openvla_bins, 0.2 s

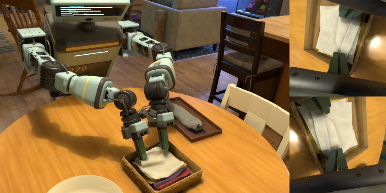R -7 211 1008, 29 96 -1, 50 -16 -85, 5. L 75 183 1067, 16 99 -1, -52 10 85, 3. Base. Camera 717, 5 -88 -47

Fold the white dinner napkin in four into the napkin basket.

125 133 134 131 127 130 17 127 133 134 130 128 128 16 128 128 128
